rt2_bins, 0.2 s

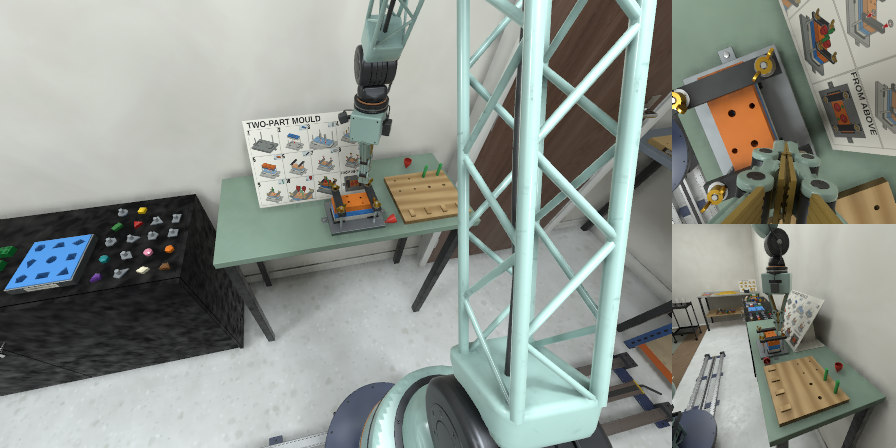R 719 -33 144, 0 0 -100, 88 -48 0, 0. Camera 55 195 726, 63 -13 -76, -20 -98 0

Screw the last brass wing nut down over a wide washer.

0 134 119 132 128 128 128 206
